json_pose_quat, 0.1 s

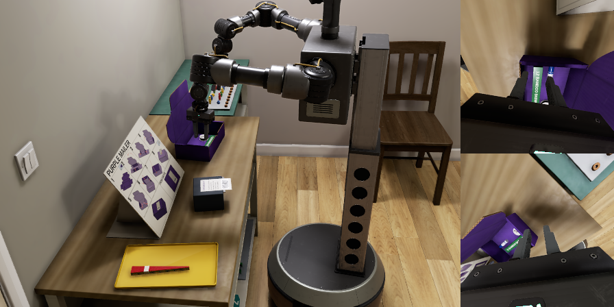R 590 -248 195, 17 14 -98, -47 -86 -20, 26. L 557 88 114, 4 4 -100, 99 -14 3, 37. Base. Camera -65 1679 1015, 26 -82 -50, -96 -27 -5
{"right": {"position": [0.590, -0.248, 0.195], "rotation": [0.088, -0.962, 0.252, -0.064], "gripper": 0.026}, "left": {"position": [0.557, 0.088, 0.114], "rotation": [0.001, -0.754, -0.656, -0.027], "gripper": 0.037}, "base": [0.000, 0.000, 0.000]}

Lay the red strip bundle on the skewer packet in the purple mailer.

{"left": {"position": [0.549, 0.159, 0.114], "rotation": [0.006, -0.792, -0.609, -0.041]}}
